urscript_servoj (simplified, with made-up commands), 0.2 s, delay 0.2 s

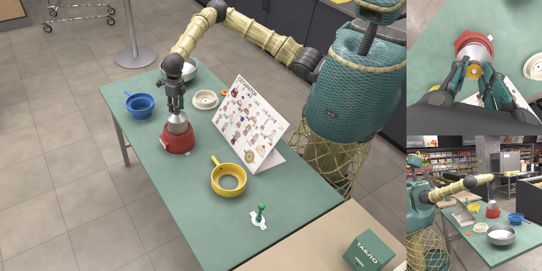R joints 153 69 27 102 -72 -85 -83, 652 -565 234, 0 1 -100, -97 -23 -1, 30. Torso joints 543. Base. Camera 1439 263 1192, -54 -45 -71, -65 76 0
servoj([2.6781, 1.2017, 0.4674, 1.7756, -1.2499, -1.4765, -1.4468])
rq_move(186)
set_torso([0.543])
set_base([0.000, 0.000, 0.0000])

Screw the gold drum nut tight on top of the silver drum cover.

servoj([2.7235, 1.1730, 0.3977, 1.7792, -1.2261, -1.4433, -0.5966])
rq_move(206)
set_torso([0.542])
set_base([0.000, 0.000, -0.0003])
